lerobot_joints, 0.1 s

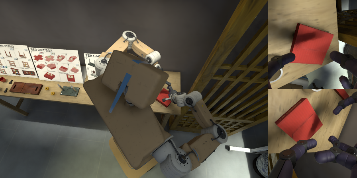R joints 63 9 -76 101 -67 -35 96, 355 54 148, 22 50 -84, 33 77 55, 0, tips 0 0 146, 0 11 108. L joints 78 36 -97 116 -60 -24 -71, 370 140 119, 23 -30 -93, 56 -74 38, 59, tips 0 38 138, 0 -38 138. Torso joints 580. Base. Camera -91 -234 1148, 23 42 -88, 82 -56 -5
{"right_j1.pos": 63.0, "right_j2.pos": 9.2, "right_j3.pos": -76.2, "right_j4.pos": 101.3, "right_j5.pos": -67.4, "right_j6.pos": -34.5, "right_j7.pos": 96.2, "right_grip.pos": 0, "right_thumb_x.pos": 0.0, "right_thumb_y.pos": 0.3, "right_thumb_z.pos": 145.9, "right_index_x.pos": 0.0, "right_index_y.pos": 11.4, "right_index_z.pos": 108.2, "left_j1.pos": 78.1, "left_j2.pos": 35.7, "left_j3.pos": -96.5, "left_j4.pos": 115.6, "left_j5.pos": -60.2, "left_j6.pos": -23.8, "left_j7.pos": -70.8, "left_grip.pos": 47, "left_thumb_x.pos": 0.0, "left_thumb_y.pos": 38.2, "left_thumb_z.pos": 137.9, "left_index_x.pos": 0.0, "left_index_y.pos": -37.6, "left_index_z.pos": 138.4, "t1.pos": 579.5, "forward.pos": 0.0, "left.pos": 0.0, "turn_left.pos": 0.0}

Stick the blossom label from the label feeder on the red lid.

{"right_j1.pos": 63.0, "right_j2.pos": 9.3, "right_j3.pos": -76.2, "right_j4.pos": 101.4, "right_j5.pos": -67.4, "right_j6.pos": -34.5, "right_j7.pos": 96.2, "right_grip.pos": 0, "right_thumb_x.pos": 0.0, "right_thumb_y.pos": -0.3, "right_thumb_z.pos": 146.6, "right_index_x.pos": 0.0, "right_index_y.pos": 11.5, "right_index_z.pos": 108.1, "left_j1.pos": 78.2, "left_j2.pos": 35.5, "left_j3.pos": -96.5, "left_j4.pos": 115.8, "left_j5.pos": -60.4, "left_j6.pos": -23.9, "left_j7.pos": -70.5, "left_grip.pos": 47, "left_thumb_x.pos": 0.0, "left_thumb_y.pos": 38.3, "left_thumb_z.pos": 137.8, "left_index_x.pos": 0.0, "left_index_y.pos": -37.2, "left_index_z.pos": 138.5, "t1.pos": 579.6, "forward.pos": 0.0, "left.pos": -2.1, "turn_left.pos": 0.1}
